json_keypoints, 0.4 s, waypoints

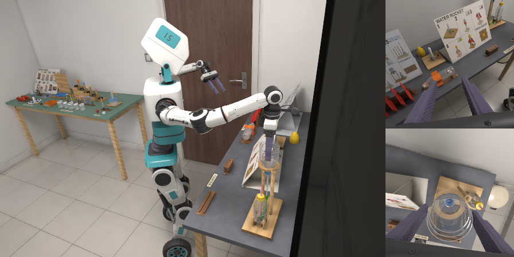R 480 -554 336, -1 -1 -100, -43 -90 1, 96. L 429 286 317, 41 -65 -64, -85 -53 0, 54. Base. Camera 111 -1482 987, 5 88 -47, 99 -10 -9
{"right": {"points": [481.6, -553.6, 455.9, 505.1, -502.0, 335.2, 454.8, -606.9, 336.6]}, "left": {"points": [379.8, 364.2, 393.8, 397.6, 266.5, 317.0, 460.3, 306.1, 316.8]}, "base": [0.0, 0.0, 0.000]}

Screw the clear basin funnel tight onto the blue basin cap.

{"right": {"points": [480.6, -552.0, 455.9, 464.9, -497.6, 335.1, 495.0, -610.0, 336.7]}, "left": {"points": [379.8, 364.1, 394.0, 397.5, 266.3, 317.1, 460.2, 306.0, 317.0]}}
